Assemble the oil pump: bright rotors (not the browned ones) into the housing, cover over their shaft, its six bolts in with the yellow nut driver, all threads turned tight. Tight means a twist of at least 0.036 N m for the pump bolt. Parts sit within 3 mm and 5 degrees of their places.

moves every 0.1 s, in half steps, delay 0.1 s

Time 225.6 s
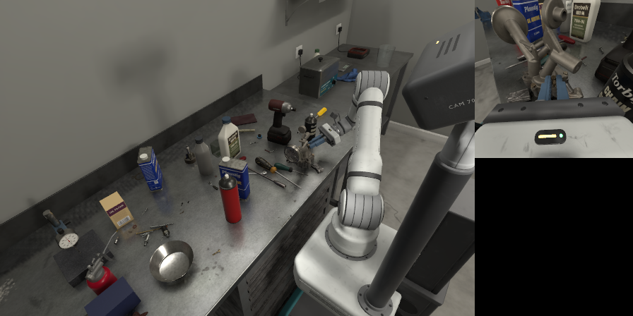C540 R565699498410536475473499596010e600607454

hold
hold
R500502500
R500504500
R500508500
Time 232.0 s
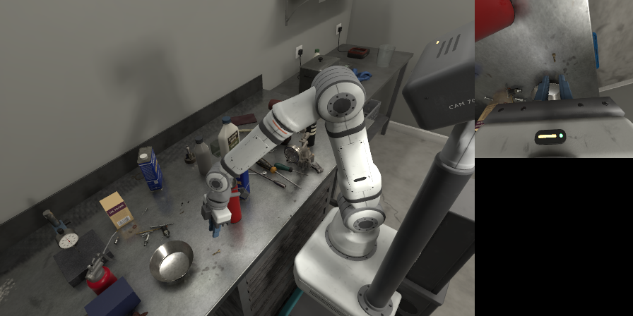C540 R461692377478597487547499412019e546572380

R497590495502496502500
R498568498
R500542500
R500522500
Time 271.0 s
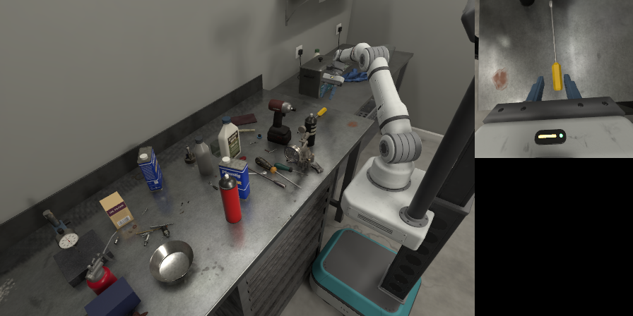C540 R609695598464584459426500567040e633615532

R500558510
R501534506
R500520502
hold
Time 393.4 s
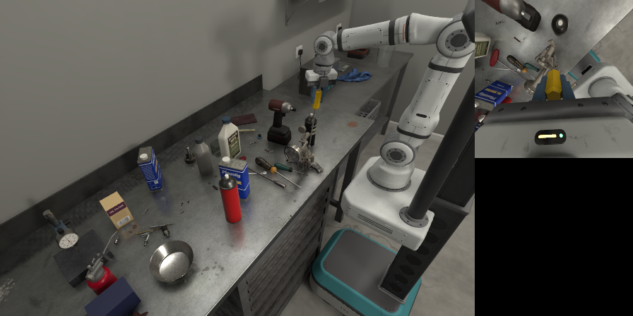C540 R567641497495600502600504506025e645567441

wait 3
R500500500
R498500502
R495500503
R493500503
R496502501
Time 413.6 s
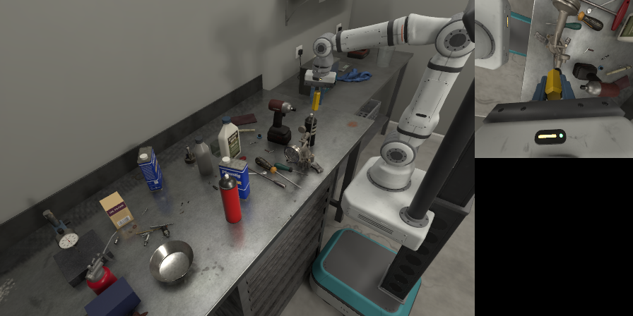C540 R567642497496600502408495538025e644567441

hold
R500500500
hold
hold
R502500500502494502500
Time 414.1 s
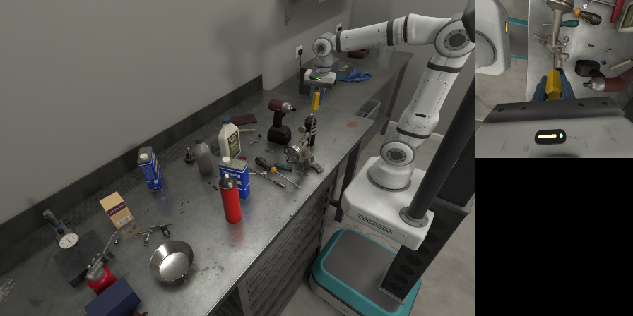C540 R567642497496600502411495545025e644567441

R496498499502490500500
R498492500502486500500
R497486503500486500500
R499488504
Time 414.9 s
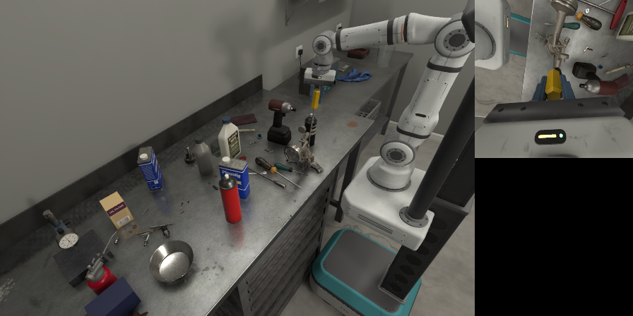C540 R566640497495600502407495536025e644567441

hold
R503494505500478498500
R506490511501452496500
R513490525501422496500
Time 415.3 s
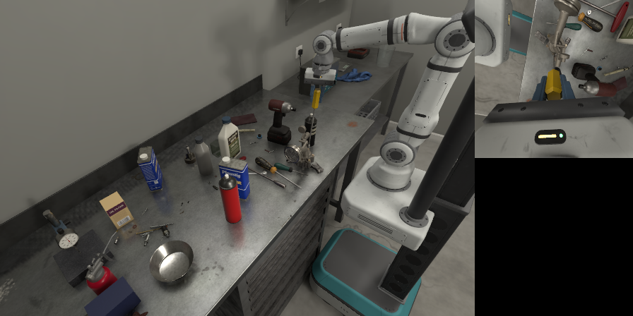C540 R567640498496600502404495527025e644567441

R514492532501402494500
R512494539501390494500
R505496542501386494500
R492498537501382494500
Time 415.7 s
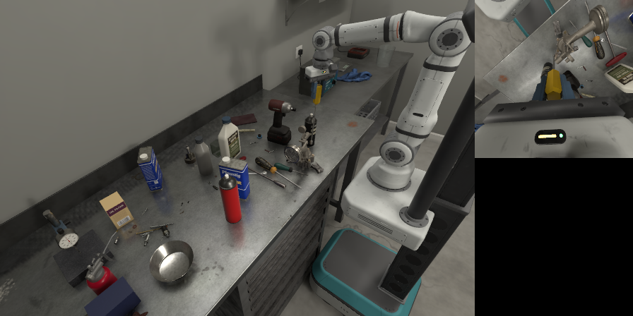C540 R569638504498600501408499461025e641567443

R482500537499380496500
R467500530499376496500
R458500526497376495500
R455500511497374495500
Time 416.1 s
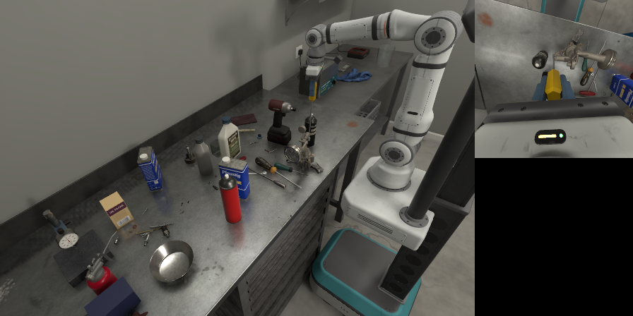C540 R565638511501600500468500405025e634567448

R459500500495374497500
R464500486494374499500
R466500478494376499500
R465500472494376499500
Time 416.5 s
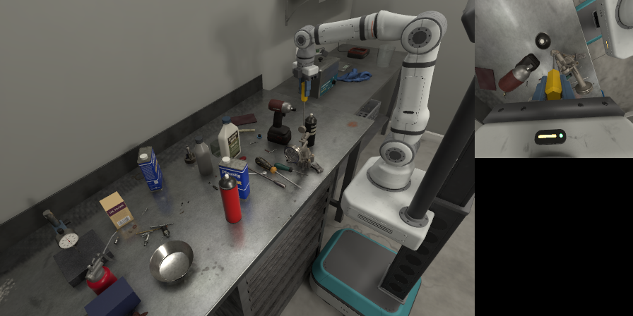C540 R557639511504600499552497415025e628568454

R465500474492378498500
R471504473492386498500
R476506477492404498500
R488506481494438499500
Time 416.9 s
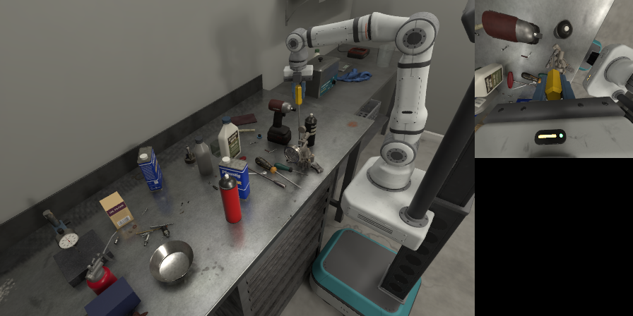C540 R550639505507600499598493480025e624568455

R503504486498472502500
R508504493500492502500
hold
hold
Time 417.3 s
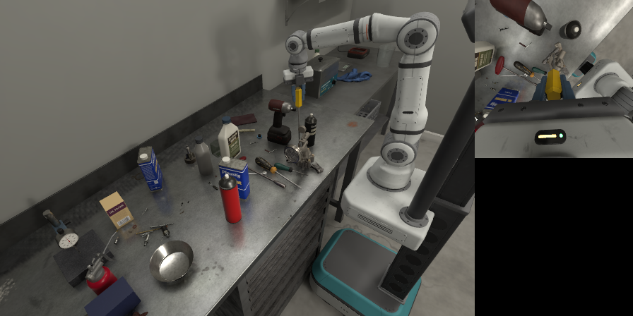C540 R550640503507600499600493500025e624568454

hold
hold
hold
hold
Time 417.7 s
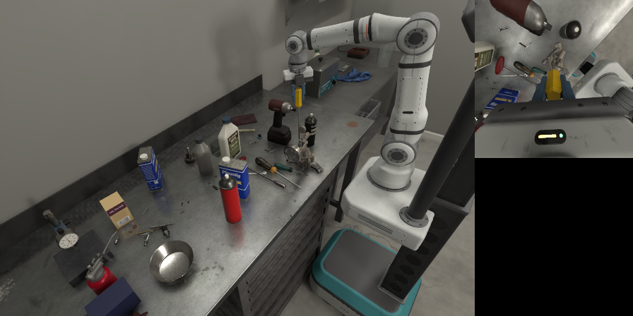C540 R550640503507600498600493500025e624568454

R498500502
R500500510498500502500
hold
R503500503500500502500
R503498497
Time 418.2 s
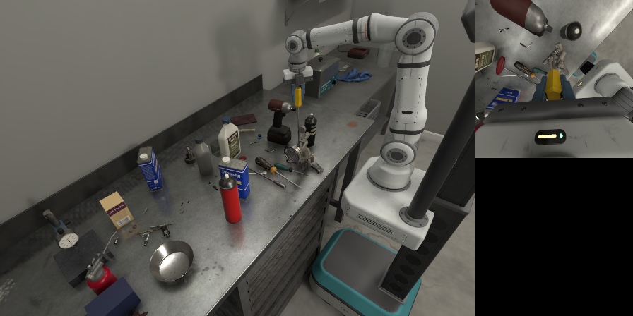C540 R550641505506600497600494500025e623568455

hold
hold
hold
hold
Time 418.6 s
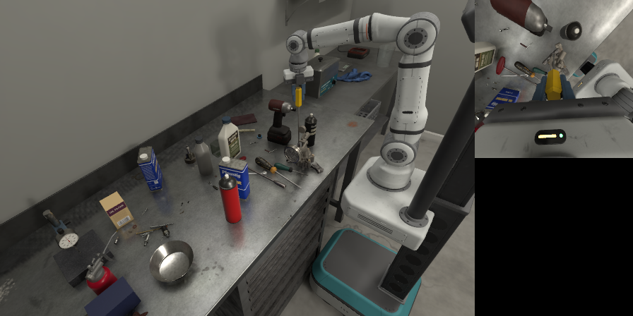C540 R550640504506600498600494500025e624568455

R502500500
hold
R502502500
hold
R502502498
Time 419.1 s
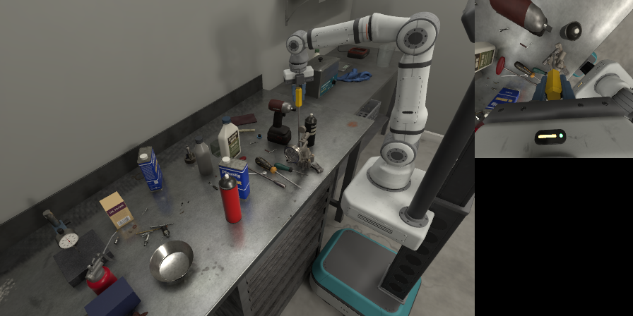C540 R550641504506600498600494500025e624568455

R505502497
R507502497
R507502497
R502506498
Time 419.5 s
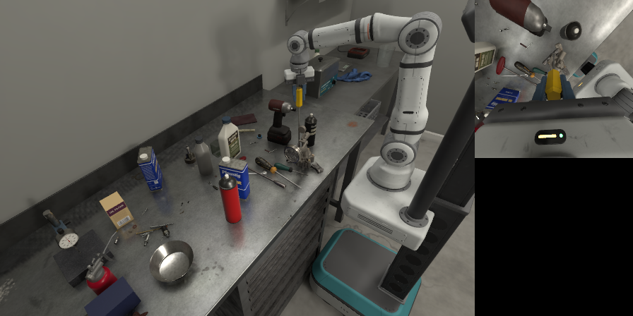C540 R551641504505600498600495500025e625568454

R498508502
hold
hold
hold
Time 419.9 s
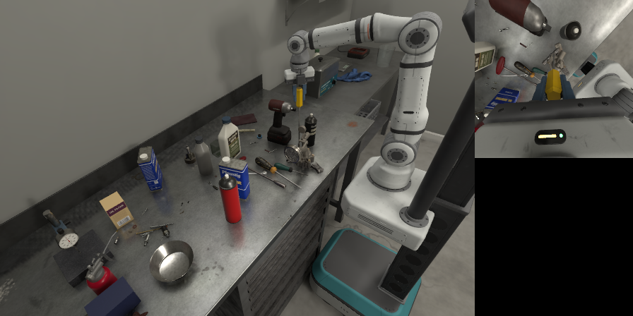C540 R551641504505600498600495500025e625568454

R500508500
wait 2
R500502500
R500498500
R496496501
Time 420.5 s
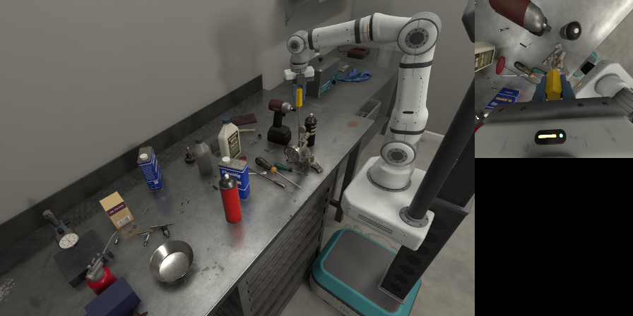C540 R551641504505600498600495500025e625568454

R493496503
R496498501
R502500500
hold
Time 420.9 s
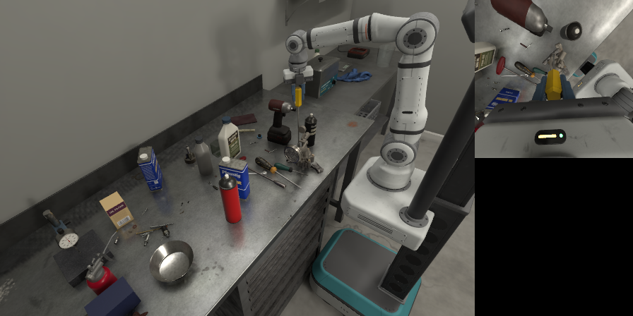C540 R550640504506600498600494500025e624568455

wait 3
R500500500
hold
hold
R502498502500514500500
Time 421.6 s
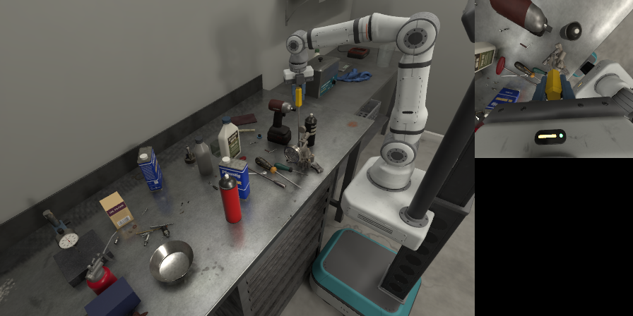C540 R550640504506600498600494500025e624568455

R502498500502528500500
R498498500502536498500
R498498500502536498500
R498500500502536498500
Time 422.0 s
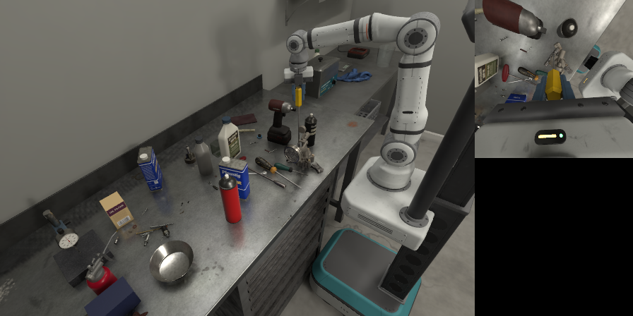C540 R550640504506600498597494478025e624568455

R503500503502536500500
R504498501502538500500
R502498500502534500500
R496500501500522498500
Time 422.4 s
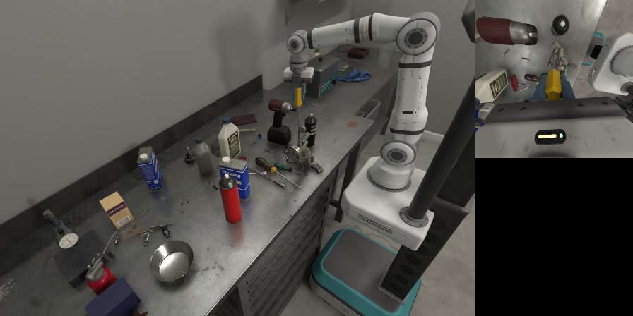C540 R550640505505600498589494454025e624568455

R496502499
R500500498500502500500
hold
hold
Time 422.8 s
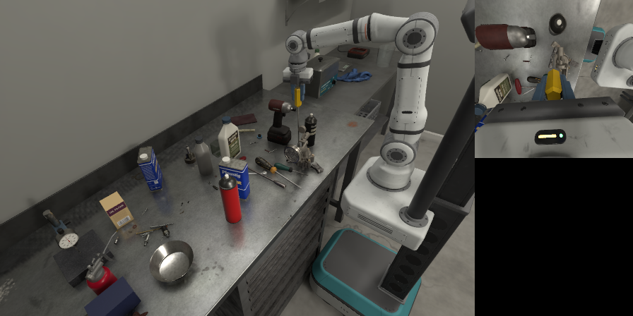C540 R550640505506600498587494451025e624568455

hold
hold
hold
hold
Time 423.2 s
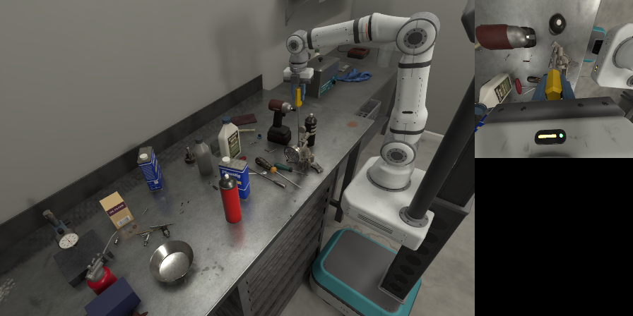C540 R550640505506600498587494451025e624568455

R502500500
R502502500
hold
R500502498
R503502497
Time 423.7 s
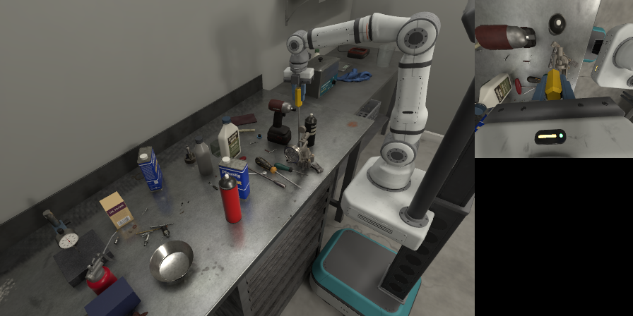C540 R551641505505600498587494451025e624568455

R503502495
R504504493
R503504495
R500506498
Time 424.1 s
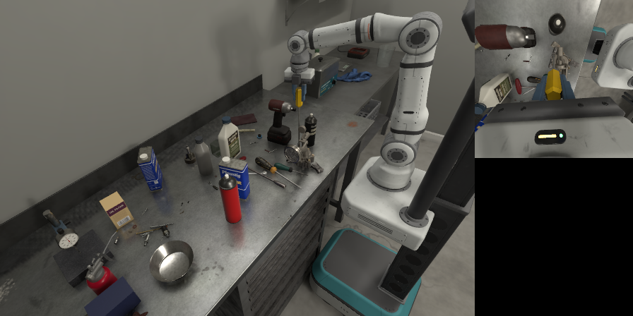C540 R551641504505600499587495451025e626568454

R500508502
hold
hold
hold
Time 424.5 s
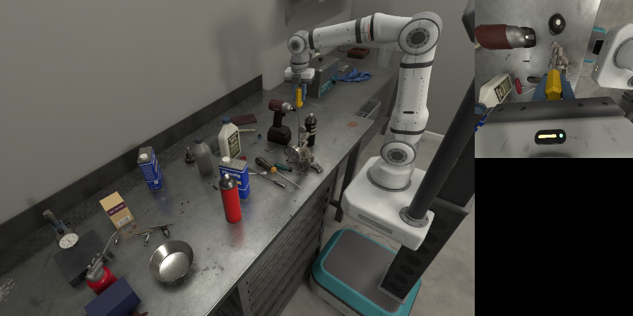C540 R551641504505600498587495451025e625568454

R500504500
R500500500
R499498504
R499498506
hold
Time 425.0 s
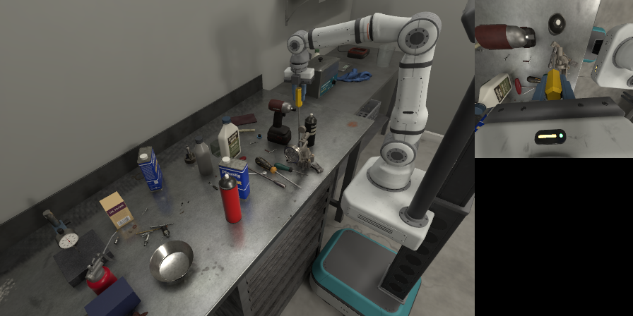C540 R551640504505600498587494451025e625568454

R498500500
hold
hold
hold
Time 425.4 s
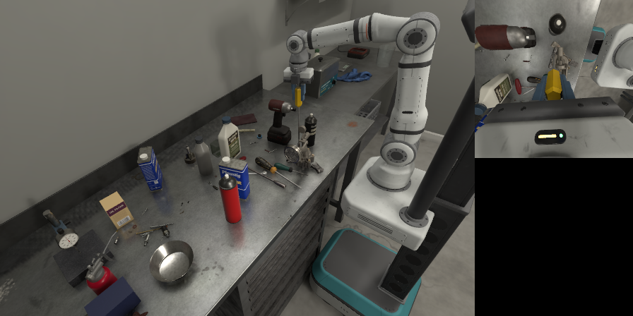C540 R550641505506600498587494451025e624568455

hold
hold
R500498498500488500500
R498498500498474500500
R496498499498466500500
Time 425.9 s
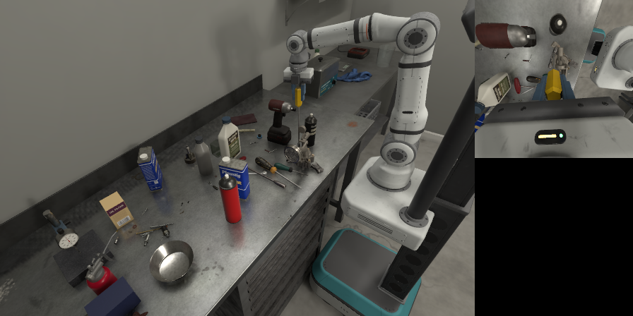C540 R550640504506600498591494458025e624568455

R500500500498466502500
R500498502498468502500
R500498500498468502500
R496498499498468500500
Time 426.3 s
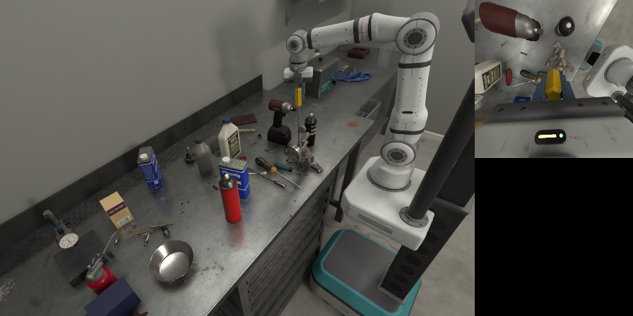C540 R550640505506600497597494477025e624568455

R501498496500466502500
R501496496500466502500
R502498500498470502500
R500502502498480500500
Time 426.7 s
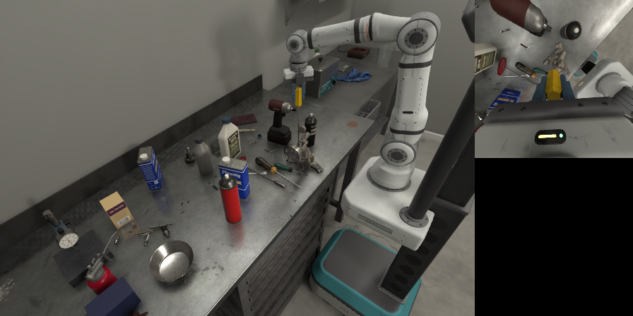C540 R550640504505600498600495501025e624568454

R502502502
hold
R502498498
hold
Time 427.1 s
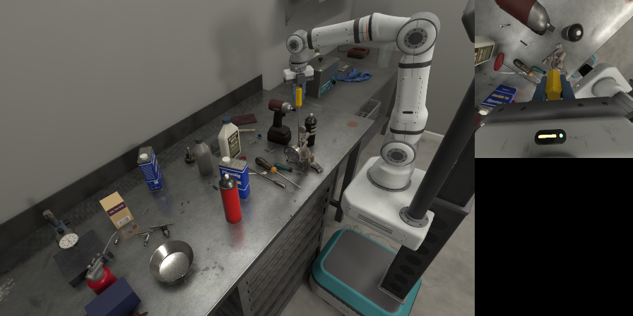C540 R550640504506600498600495507025e624568455

hold
hold
R502500498
R502502498
R504502499
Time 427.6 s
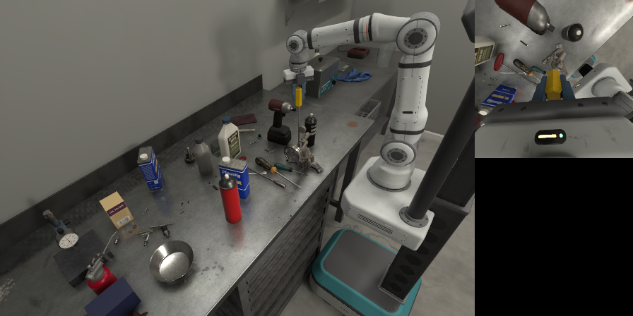C540 R550640504506600498600494507025e624568455

R505500497
R507500497
R507502497
R502504500
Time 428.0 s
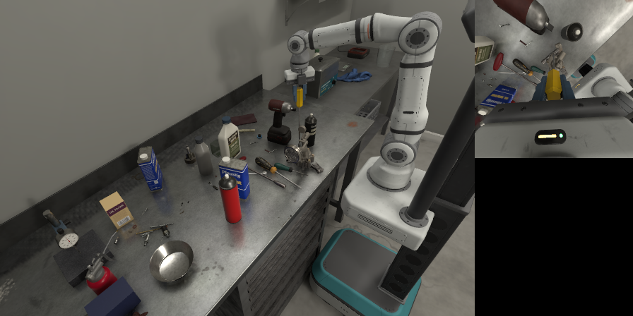C540 R551641504505600498600495507025e626568454

R498504502
R498502502
hold
hold
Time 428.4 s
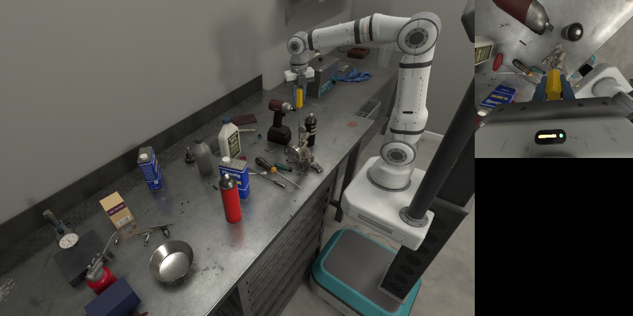C540 R551642504506600498600495507025e625568454

hold
hold
R496500501503546497500
R500500502505594497500
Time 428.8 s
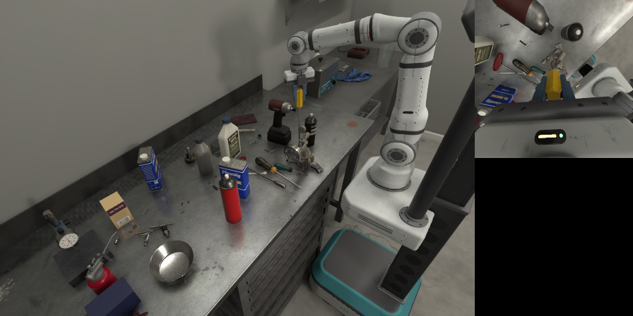C540 R551641504505600498600495505025e625568454

R498500502507620495500
R502498498509620498500
R498498498509622496500
R502498498509622498500
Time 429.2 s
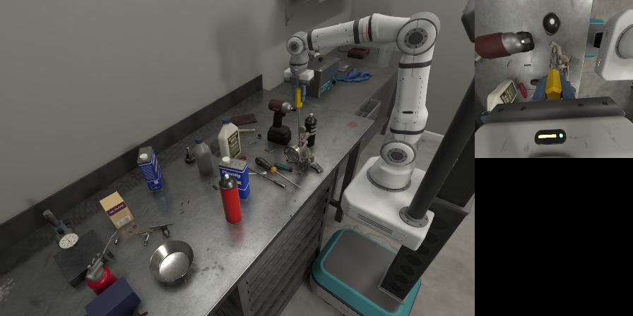C540 R551642504506600498572494431025e624568455

R503500503507622497500
R503500503507622497500
R500500502507622495500
R501500496509622496500
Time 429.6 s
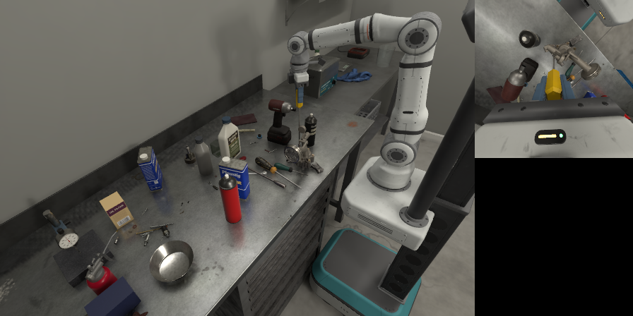C540 R551642504505600497496497400025e625568454

R500498498509622496500
R498498498509622496500
R498500502507622495500
R502500502507622497500
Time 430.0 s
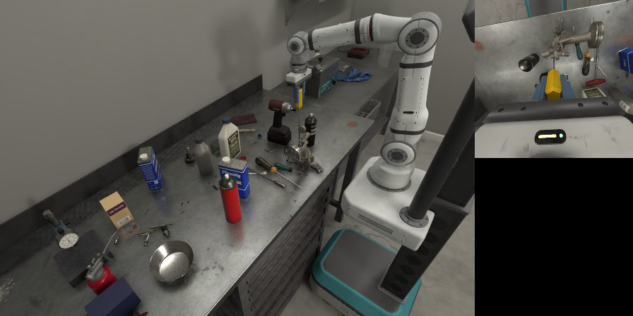C540 R551641504506600498422503437025e625568454

R501498504507622497500
R502498498509622498500
R498500498509622496500
R502500498509622498500
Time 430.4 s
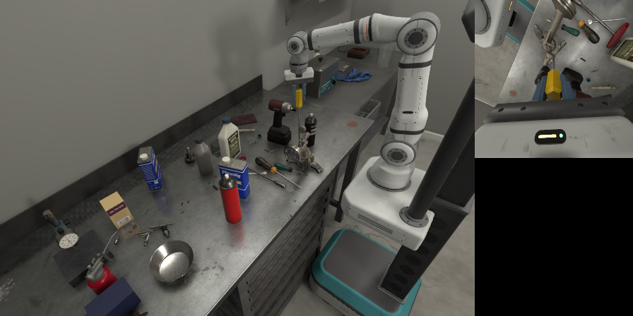C540 R551642504506600498402506517025e624568455

R501498504507622497500
R501498504507622497500
R498500498509622496500
R500500500509622496500
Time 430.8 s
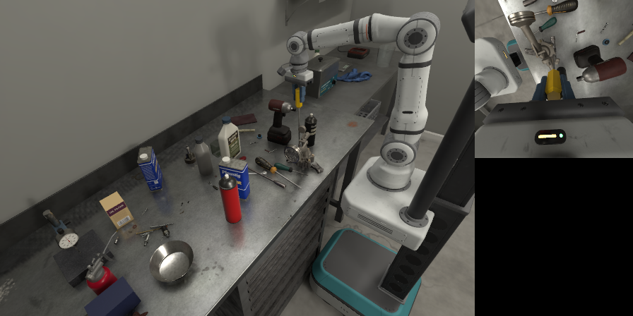C540 R551642504506600497448506585025e624568455

R502498500509622498500
R502498502507614497500
R500492498507576497500
R501488496504524499500
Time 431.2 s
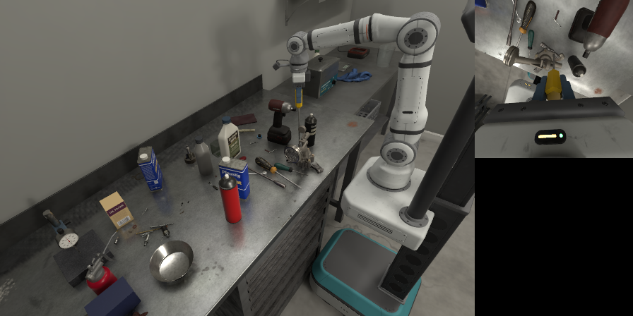C540 R551641504506600498529501596025e625568454

R498490502498456500500
R498496502494404501500
R498500502491378502500
R502498500491374504500
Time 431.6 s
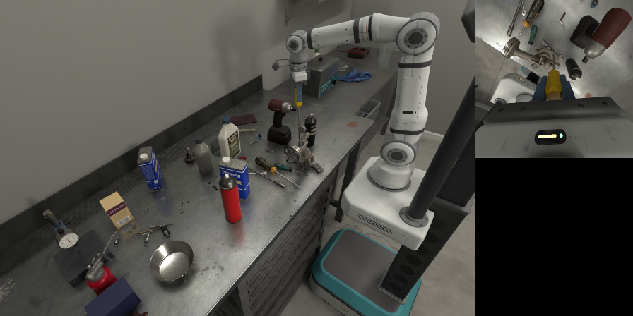C540 R550640504507600498489503599025e624568455

R504498501491374504500
R500500498493374503500
R498500498493372503500
R498498502491372502500
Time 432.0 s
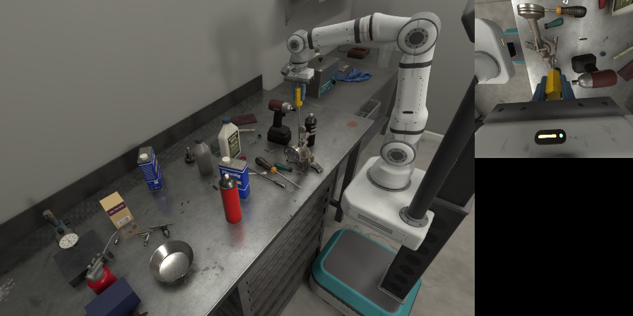C540 R550640504506600498411506545025e625568454

R500498502491372502500
R498500502491372502500
R499500496493372503500
R499500496493372503500
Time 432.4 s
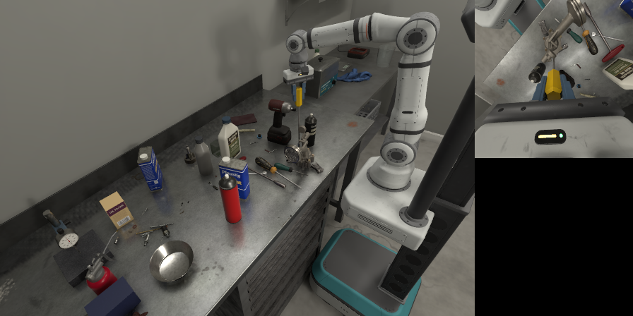C540 R550640504506600497405505469025e624568455

R498498498493372503500
R497498503491372502500
R499500504491372502500
R498500502491372502500
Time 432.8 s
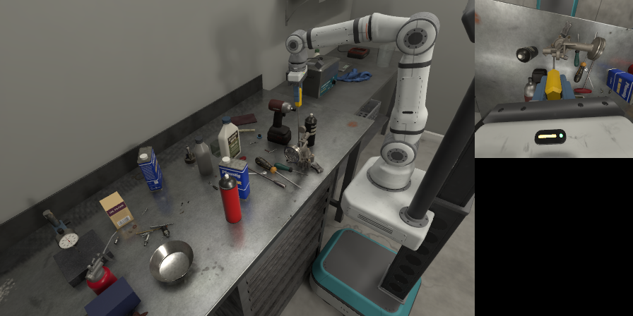C540 R550640504506600498464500407025e624568455

R502498498493372505500
R502498498493372505500
R504498501493372505500
R500500500493372503500
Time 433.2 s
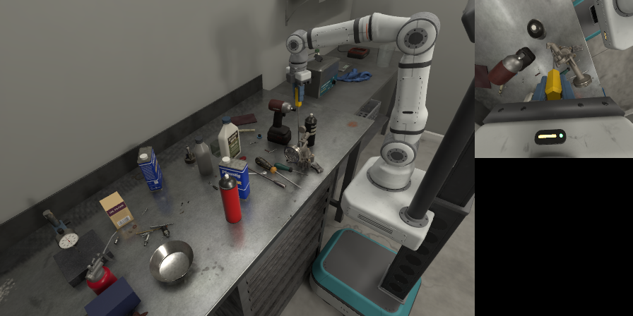C540 R550640504505600498550495414025e624568455

R498500500493372503500
R500500498493372503500
R500500498493372503500
R502500500493380503500
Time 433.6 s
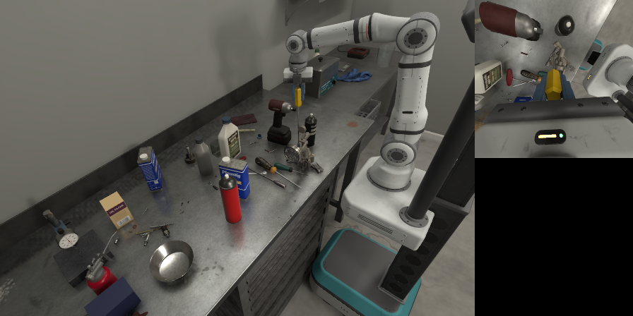C540 R550640504506600498599494485025e624568455

R502500500496422501500
R503500503498468502500
hold
R500498500500500500500
